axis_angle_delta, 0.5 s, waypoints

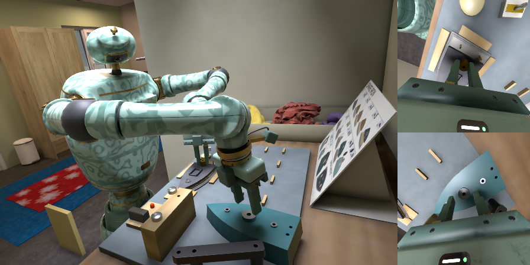R 681 -240 905, 8 15 -99, 87 -50 0, 44. L 439 8 861, 0 -1 -100, 96 28 0, 20. Base. Camera 824 -659 1226, -48 82 -31, 88 46 -13

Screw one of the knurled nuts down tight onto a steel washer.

right position: -0.1 0.0 0.1
left position: -0.2 0.0 -0.1; rotation: 0.01 0.00 -1.00 67.6; gripper: 1.0
base: 0.0 0.0 0.0
